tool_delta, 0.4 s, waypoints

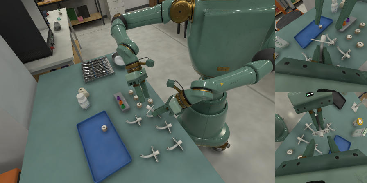R -31 457 447, 22 84 -50, -35 -41 -84, 42. L 11 512 402, -82 57 6, 35 42 84, 10. Camera 660, -9 68 73, 99 13 0

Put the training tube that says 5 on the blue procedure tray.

R498500542501499500500 L500500501500500500490
